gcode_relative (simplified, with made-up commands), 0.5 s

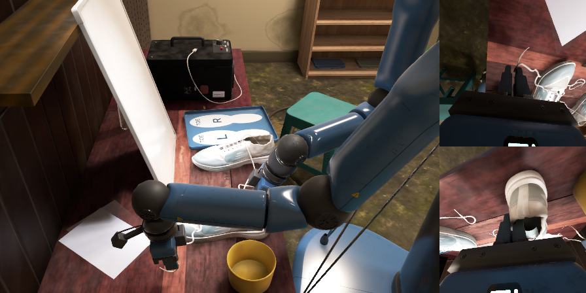R 394 15 57, 42 6 -91, -12 99 1, 8. L 529 262 84, -6 -14 -99, 34 -93 11, 10. Base. Camera 293 772 825, 19 -78 -60, -97 -25 1

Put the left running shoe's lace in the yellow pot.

T1 G91 G1 X0.0 Y0.0 Z0.0 A0.0 B0.0 C0.0 S0.0
T2 G91 G1 X-32.2 Y-88.2 Z24.9 A-9.3 B2.2 C0.5 S10.4
